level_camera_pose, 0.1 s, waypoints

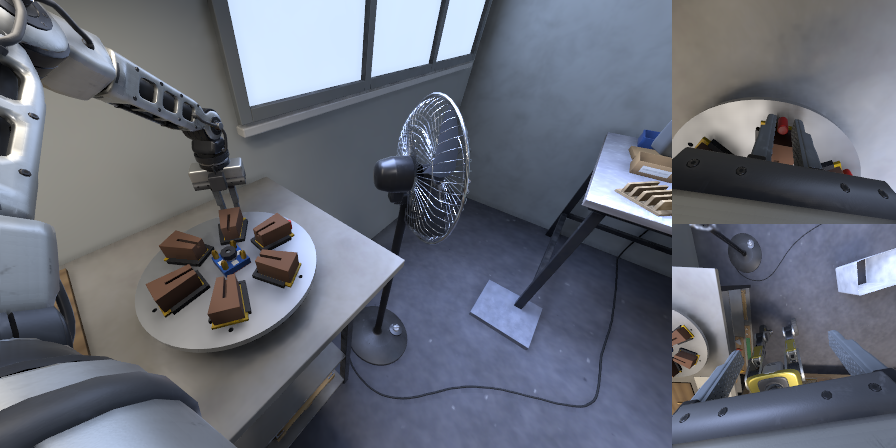R 289 66 141, 0 100 0, 88 0 -47, 110. L -271 383 512, 0 100 0, 96 0 28, 21. Base. Head 28 41. Camera 1352, 0 65 76, 100 0 0
R572516285500600500588500453110 L432596378500600500596500528021 B500500500 E500500

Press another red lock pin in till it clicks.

L432593378500600500596500529021
